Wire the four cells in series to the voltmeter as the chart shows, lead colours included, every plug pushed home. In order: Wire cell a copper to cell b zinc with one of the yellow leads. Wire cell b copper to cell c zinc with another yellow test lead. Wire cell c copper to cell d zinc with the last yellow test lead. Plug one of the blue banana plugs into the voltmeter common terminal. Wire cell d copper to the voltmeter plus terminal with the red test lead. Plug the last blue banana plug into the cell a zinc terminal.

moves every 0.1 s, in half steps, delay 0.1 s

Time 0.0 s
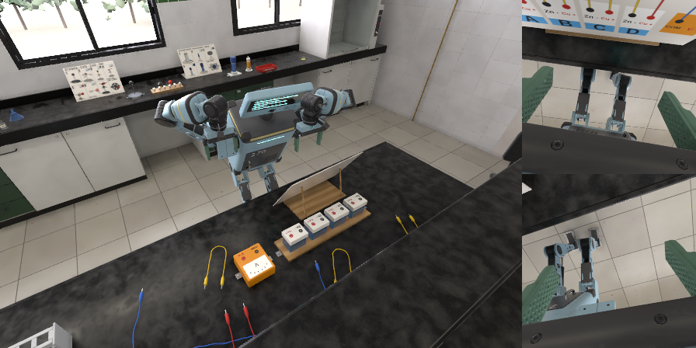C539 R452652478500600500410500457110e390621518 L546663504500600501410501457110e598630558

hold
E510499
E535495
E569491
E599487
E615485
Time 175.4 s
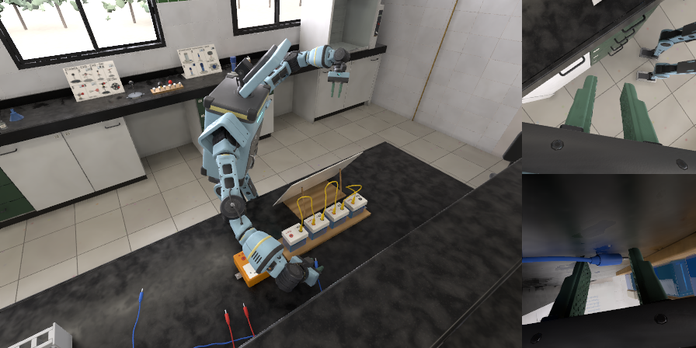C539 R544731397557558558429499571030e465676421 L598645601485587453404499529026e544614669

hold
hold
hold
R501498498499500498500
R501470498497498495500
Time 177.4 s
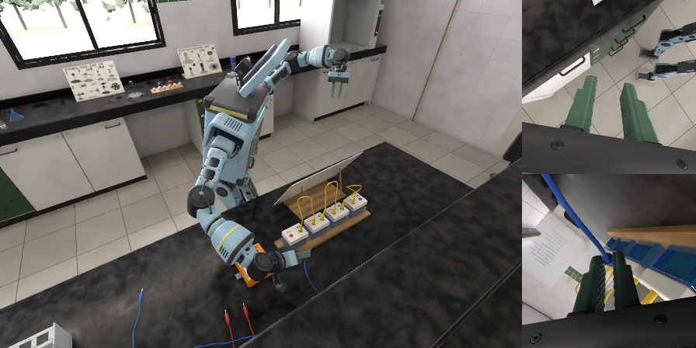C539 R531707393580539546445579529010e435662419 L599645601485587453404499529026e544614669

R477486498479496485500e462540520
R473484499477494483500e463546524
R459486500466494480500e451560535
R447482502455494477500e441554542
R439484505451494480500e439542545
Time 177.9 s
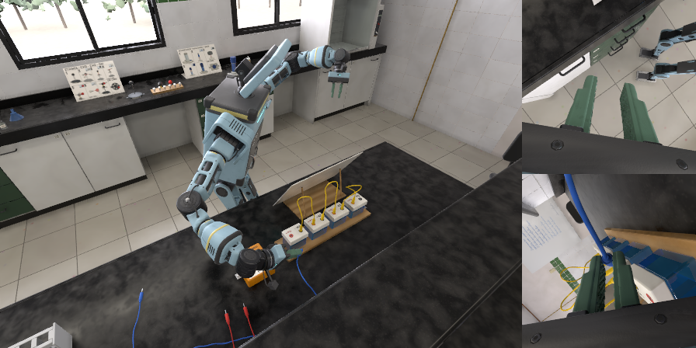C539 R522703393585537539460592501010e422675427 L599645601485587453404499529026e544614669

R438486508448492483500
R438490510447492487500
R439494512446490491500
R438500514445490496500
R436504517446488500500
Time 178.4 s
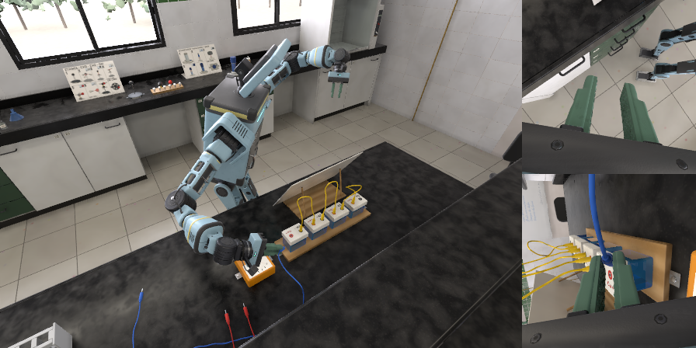C539 R503701396586544525473581449010e407682440 L599645601485587453404499529026e544614669

R439506518447486503500e455504543
R445508519448484507500e457496540
R451510519450482513500
R455510518450480515500
R457512516453480518500
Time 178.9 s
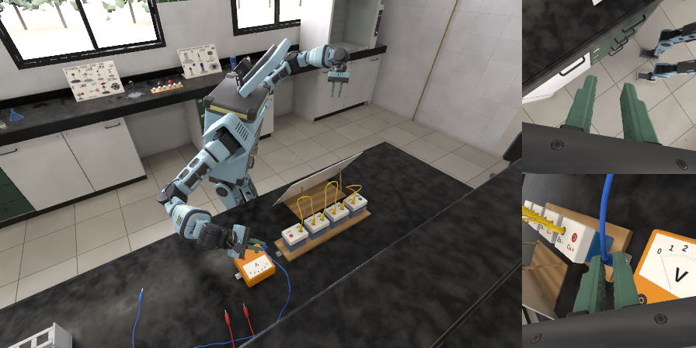C539 R490703400579559515479549416010e396682450 L599645601485587453404499529026e544613669

R460512514454478520500
R468512512456474522500
R474512511459472523500
R478510510460472523500
R480510509466476521500e498504507
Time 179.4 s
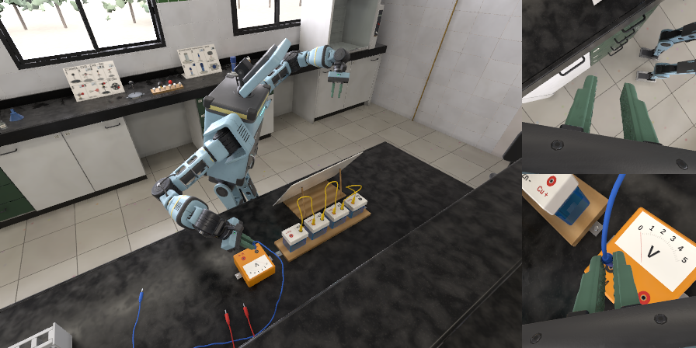C539 R481706403564577504496508400010e391678454 L599645601485587453404499529026e544613669

R489506505483486513500e505514503
R496500501495496503500e502506501
R499500498
hold
hold
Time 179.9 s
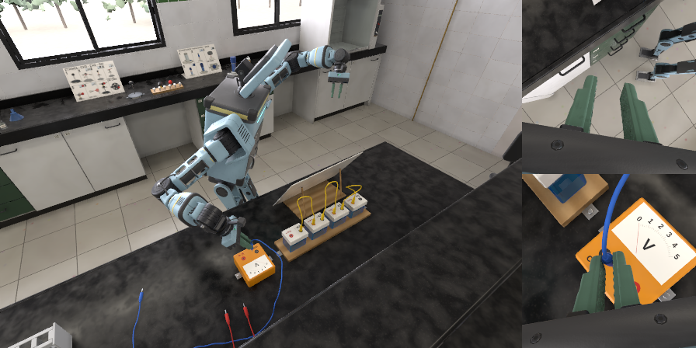C539 R480707404560580501502500400010e392680454 L599645601485587453404499529026e544614669

R510504506502500499500
R520508511504500499500
R524510512504500499500
R521512511504500501500
R514512507
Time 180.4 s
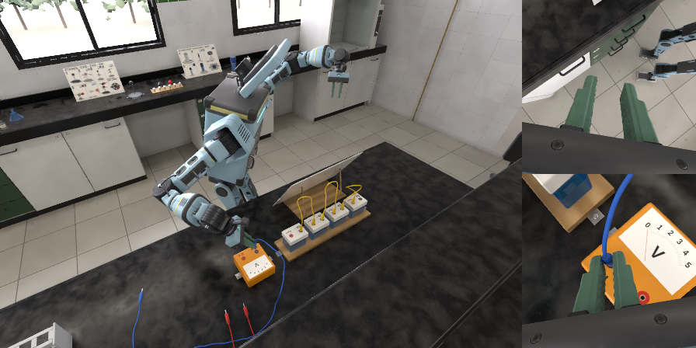C539 R484709406559580504502503400010e393680453 L599645601485587453404499529026e544614669

R505514503
R500510500
hold
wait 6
R496502499
R493504498
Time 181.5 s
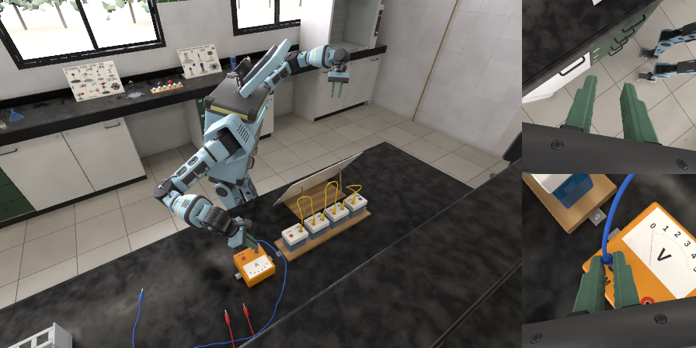C539 R484711406559580504502503400010e393681453 L599645601485587453404499529026e544614669

R496506499
R500506500
R504506499
R504506499
R502508499
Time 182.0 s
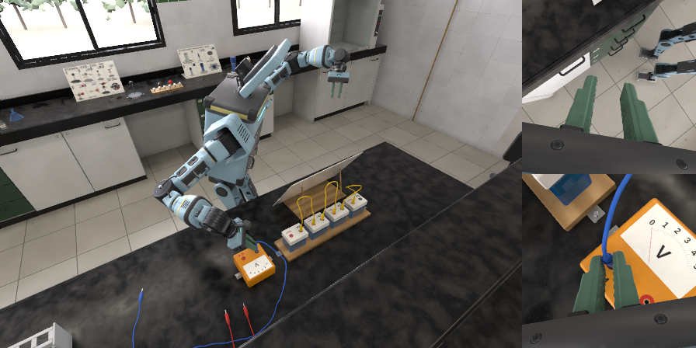C539 R484712406559580504502503400010e393681453 L599645601485587453404499529026e544614669

R500510500
hold
hold
hold
R498510499501500489500
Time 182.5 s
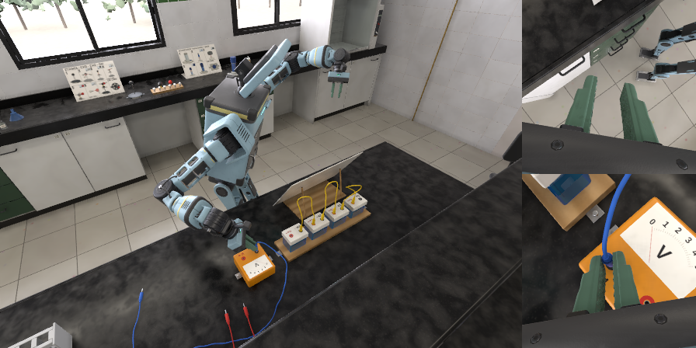C539 R484713406560580504502503400010e393681453 L599645601485587453404499529026e544614669

R495514497500500485500
R499512498499500502500
R504512499499502521500
R499512498500502508500
R496512499501500487500
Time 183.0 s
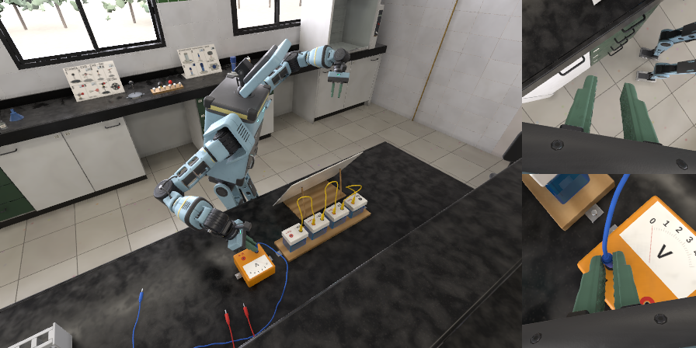C539 R484714406560580503502503400010e393682454 L599645601485587453404499529026e544614669

R498510499501500496500
R502510499500500515500
R499510498501500510500
R496510499501500496500
hold
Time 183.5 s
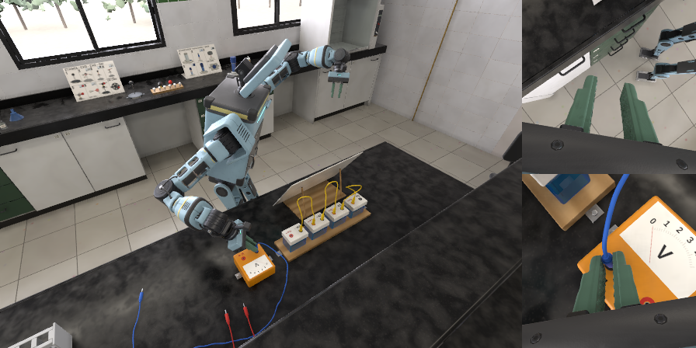C539 R484714406562578504502503400010e393683455 L599645601485587453404499529026e544614669

R498508499501500502500
R499508498502500506500
hold
R498508499500500506500
hold
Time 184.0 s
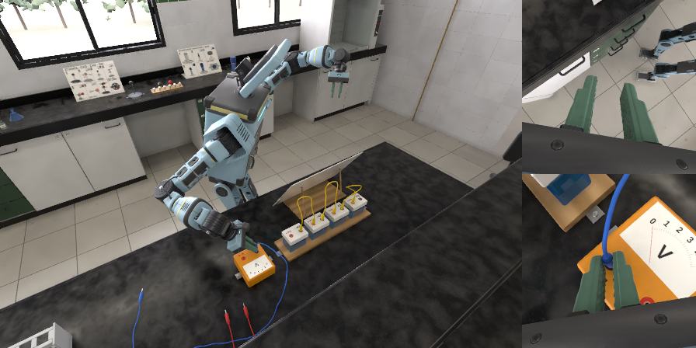C539 R484714406562579504502503400010e393683454 L599645601485587453404499529026e544614669

hold
hold
hold
R498508499501502504510
hold
hold
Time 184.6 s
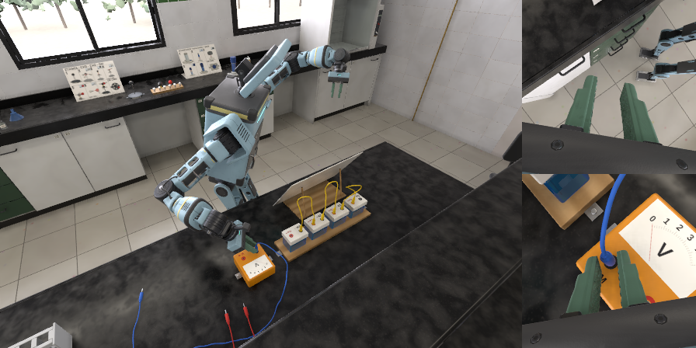C539 R484715406560580504502503400020e393683454 L599645601485587453404499529026e544614669

hold
R502502501498496501500
R504506501494492500500
R504506501494492500500
hold
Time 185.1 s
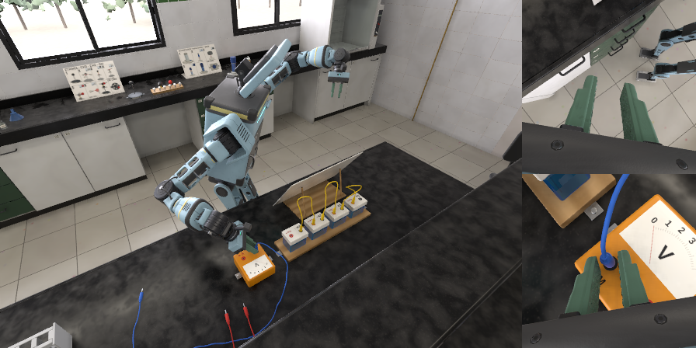C539 R484716406560580504506500400020e393683454 L599645601485587453404499529026e544614669

hold
hold
R500500500500500500480
hold
hold
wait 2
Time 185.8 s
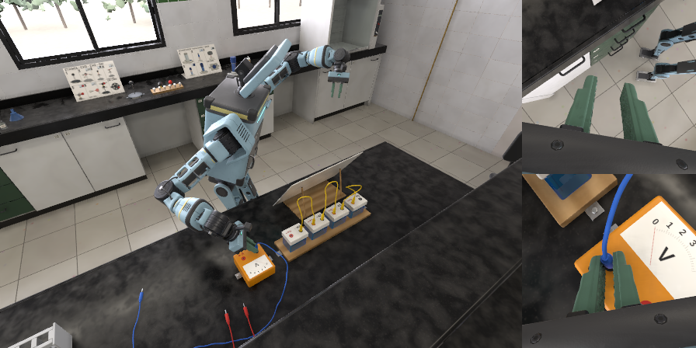C539 R484716406560580504506500400010e393683454 L599645601485587453404499529026e544614669

hold
R498502499500500485500
R496502499500500477500e494524531
R502504501499500502500
R505506503499500529500
R503510503500500508500
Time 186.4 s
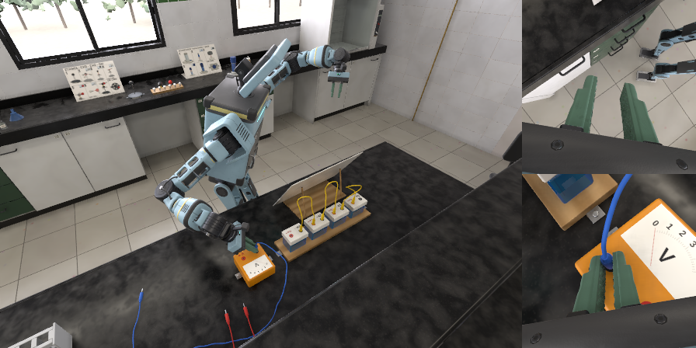C539 R485716406559581503507499400010e393681453 L598645601485587453404499529026e544614669

R497514503503500479500
R500518500502500493500
R505518497502500522500
R505522495502500514500
R501524496501500489500
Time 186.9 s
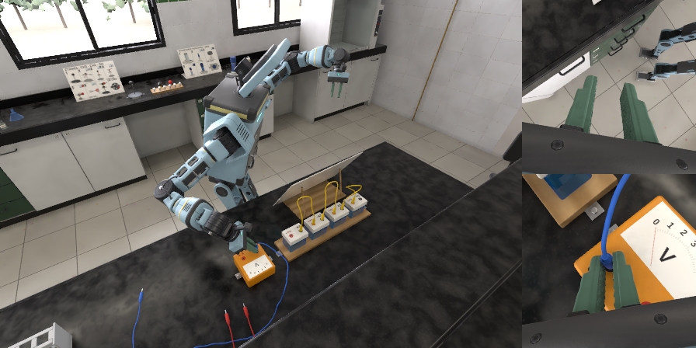C539 R485717406561579504507500400010e393682454 L598645602485587453404499529026e544614669

R501526498500500492500
R504524499499502504500
hold
R504522499502500506500
R502514499502500508500
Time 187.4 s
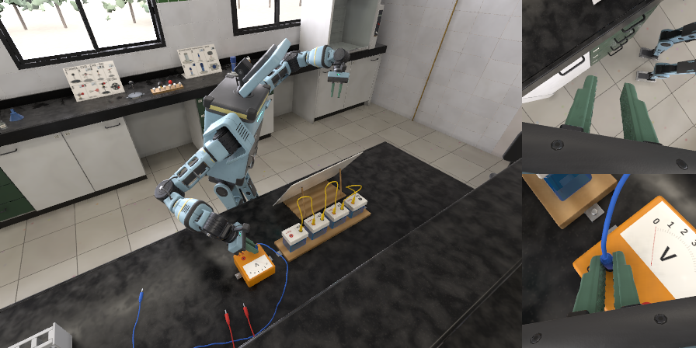C539 R485718406564577503506499400010e393684455 L598645602485587453404499529026e544614669

R500506500501500510500
R500500500
R500498500
hold
hold
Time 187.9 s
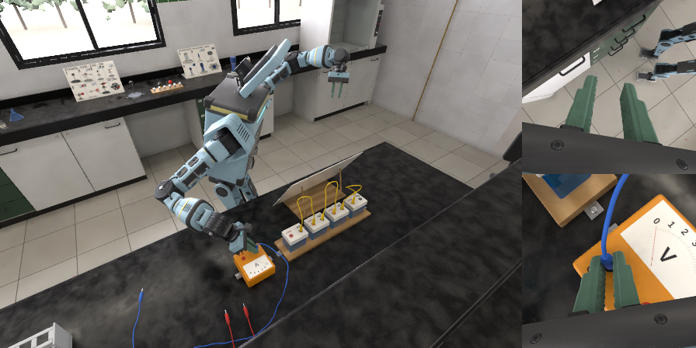C539 R485718406560580504506500400010e393683454 L599644601485587453404499529026e544614669

hold
R498496501
hold
R498496501500500500524
hold
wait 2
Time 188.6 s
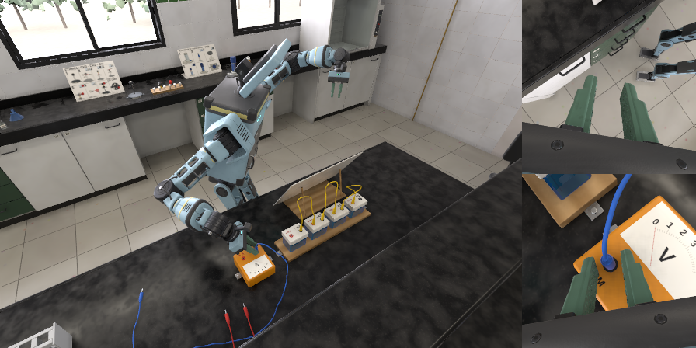C539 R484717406560580503506500400034e393682454 L598645601485587453404499529026e544614669

R496498499
R477470498
R453440496501502502500
R446422485504514507500e486478504
R450420468507528513500e497478488
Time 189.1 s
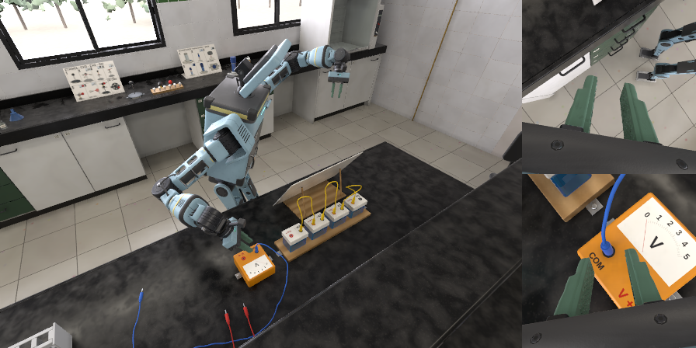C539 R476706404559581502502501400034e390679456 L598645601485587453404499529026e544614669

R463440439510538516500e514478465
R477468413511546518500e533484446
R491494401511550518500e540482440
R496510398511550518500e540472440
R502526404510550516500
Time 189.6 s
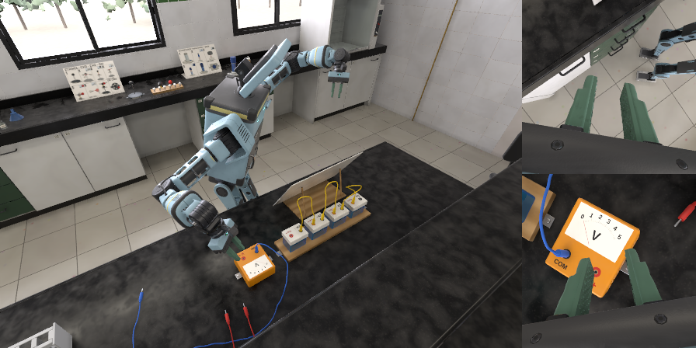C539 R471698383543590489461507408034e398673443 L599644601485587453404499529026e544613669

R506536414510552514500
R507542426510552514500
R508544436508552514500
R510542450508552514500
R507538465508552514500
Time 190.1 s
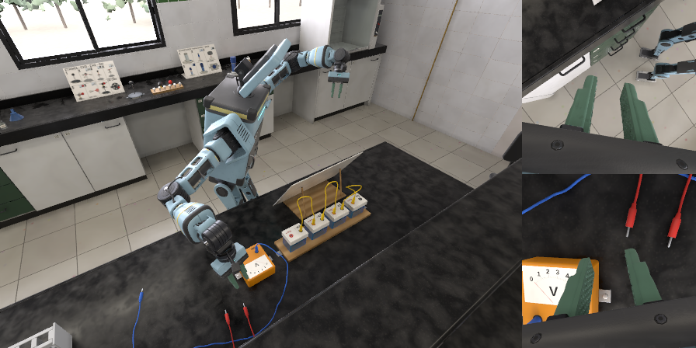C539 R473710363520596481419505441034e409667431 L599645601485587453404499529026e544613669

R505530478508552514500
R501522487508548514500
R498512494504530509500
hold
hold
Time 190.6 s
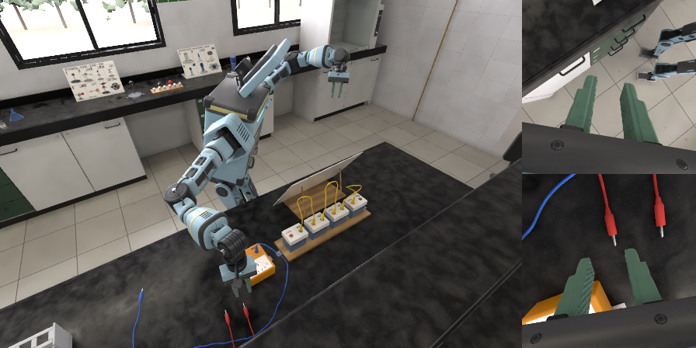C539 R473713361507598481406500466034e416664427 L599645601485587453404499529026e544613669

R500500500
R501506498
R501528489e505496497
R501552481e513494493
R502566477500498500500e520494489
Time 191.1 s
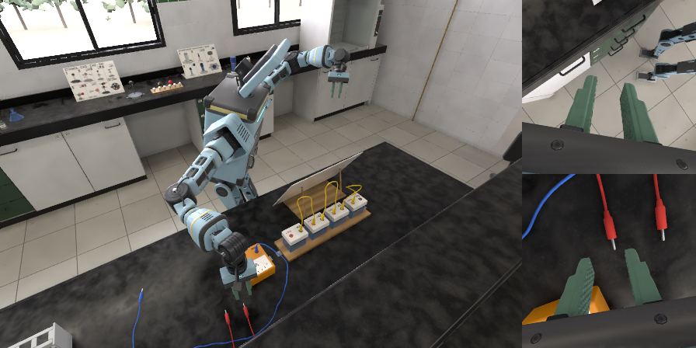C539 R473721358507598481406500466034e417663426 L599645601485587453404499529026e544614669

R502564475
R503550479
R506536482
R505522488
R502512493
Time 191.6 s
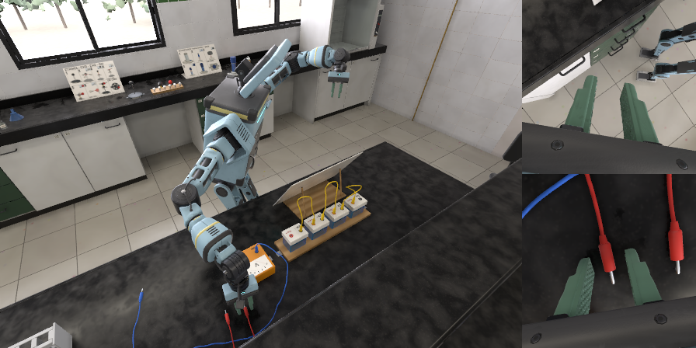C539 R474732353507598481406500465034e423662423 L599645601485587453404499529026e544614669

hold
hold
hold
R499504498500500500466
hold
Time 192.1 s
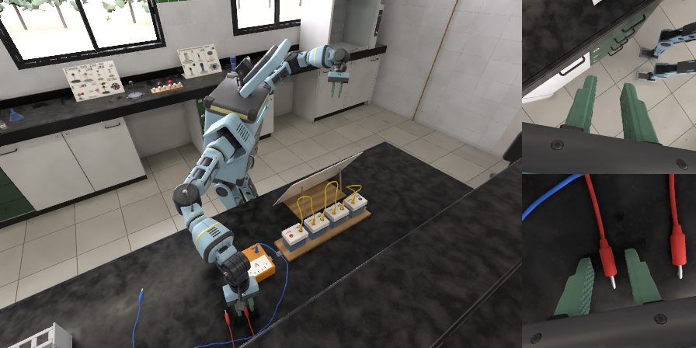C539 R474732353506598481406499465025e423662422 L599645601485587453404499529026e544614669

hold
hold
R502498501
R492464502
R480422503499500498500
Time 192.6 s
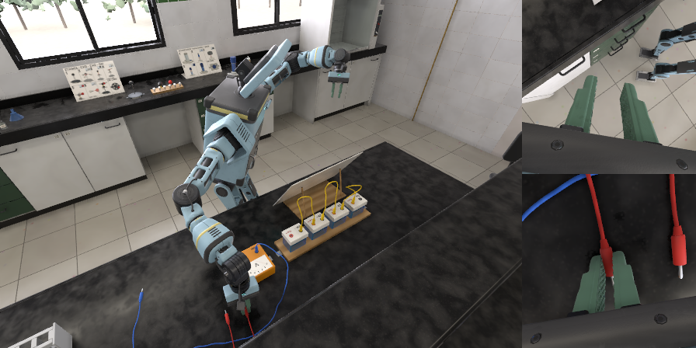C539 R474729353507598481406500465010e422662423 L599645601485587453404499529026e544614669

R471400508499500496500
R467400515496498493500e457508524 Le502500499
R465420526486498479500e430530549 Le502500499
R461440539476496463500e409558580
R450442554469494459500
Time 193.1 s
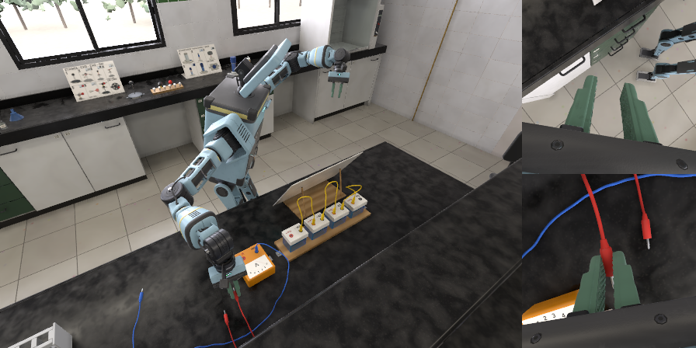C539 R466706359523593471408511463010e406669434 L599645601485587453404499529026e544614669

R441430567466492463500
R439422574468490471500
R439418576469490477500
R441416573471488483500
R441414573472486487500
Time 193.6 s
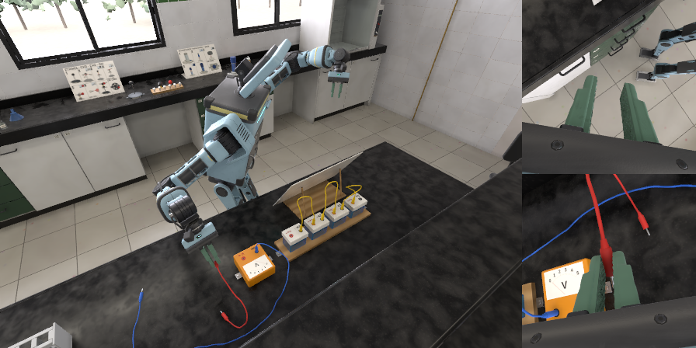C539 R448683379550570449417521448010e389684463 L599645601485587453404499529026e544614669

R443412573472484489500
R446410570471482491500
R451412565470480495500
R454416562470478497500
R461426556469474500500
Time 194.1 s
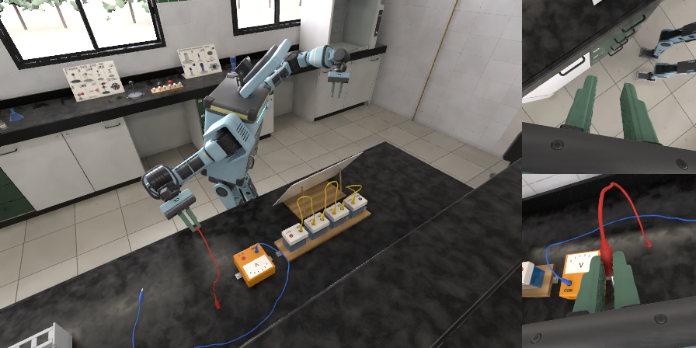C539 R435662395562554443428510432010e384688479 L599645601485587453404499529026e544614669

R468442550471472501500
R481466530482482501500
hold
hold
hold
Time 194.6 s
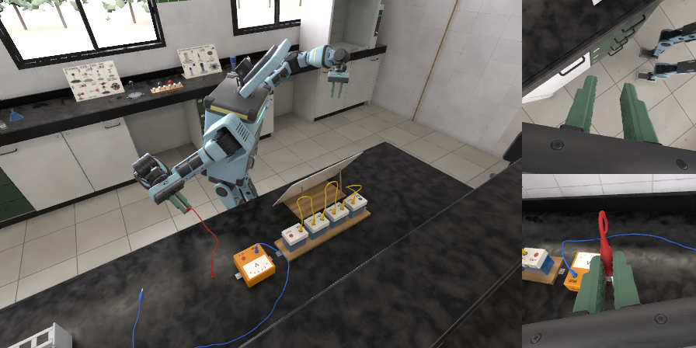C539 R431654402569546444437500422010e384689481 L599645601485587453404499529026e544614669

hold
hold
hold
E492499
E470498
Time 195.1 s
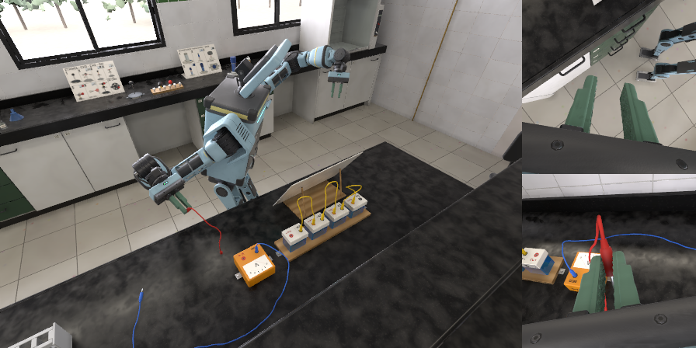C539 R431654402569546444437500422010e384689481 L599645601485587453404499529026e544614669

E439497
E405496
E377495
E358494
E350493
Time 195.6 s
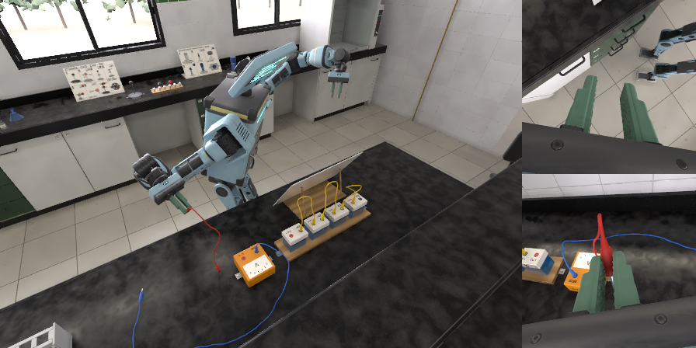C539 R431654402569546444437500422010e384689481 L599645601485587453404499529026e544614669

E354494
E369494
E395496
E430497
hold
